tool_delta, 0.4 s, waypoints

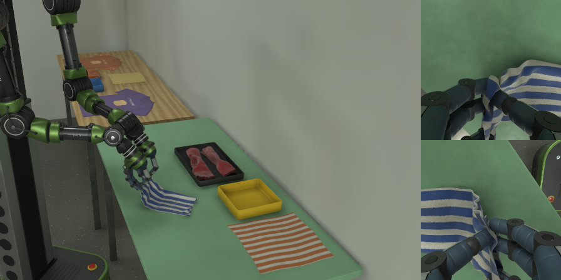R -253 934 1540, 9 99 8, -97 7 23, 0, tips 0 -5 142, 12 7 145, -12 6 145. L -235 934 1617, 4 99 -11, 97 -7 -23, 0, tips 0 5 143, 12 -7 145, -12 -5 145. Base. Camera 1014, 1 43 90, 100 -3 0

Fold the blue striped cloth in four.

R497479462502500501500t500509496i500493497m500492497 L498522461499500501501t500490495i500509496m500509496
